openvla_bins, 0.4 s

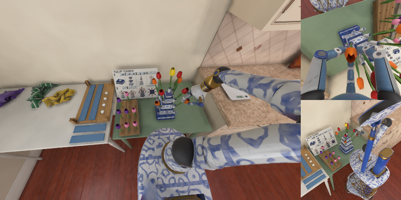R 238 3 659, -34 46 82, -70 -71 11, 32, tips 0 -25 146, 21 12 146, -20 11 146. Base. Camera 866, 0 -57 -82

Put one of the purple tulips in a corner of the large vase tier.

133 121 114 128 128 128 89 128 121 128 134 131 128 121 132 128 128 128 128
